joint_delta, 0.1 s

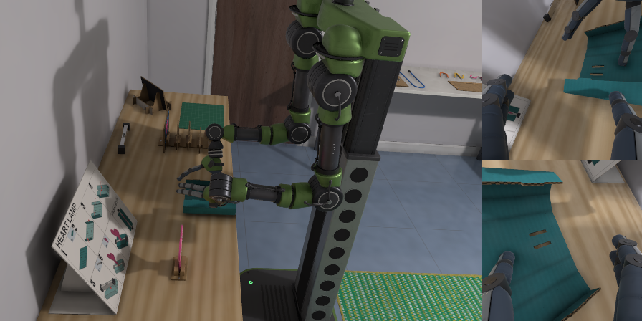R joints -4 -11 103 34 -96 5, 446 -75 52, 54 46 -70, 84 -31 45, 126, tips 0 -75 146, 12 74 147, -12 74 147. L joints 2 -15 112 40 -101 -12, 439 75 124, 58 -63 -52, -78 -23 -58, 126, tips 0 75 145, 12 -74 147, -12 -74 147. Torso joints 705. Base. Camera 443 1379 1098, -10 -85 -53, -99 5 10

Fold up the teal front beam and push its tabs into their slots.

R488488494483537491500t500487493i500500500m500500500 L500502492494504496500t500501500i500500500m500499500 T499 B500500500
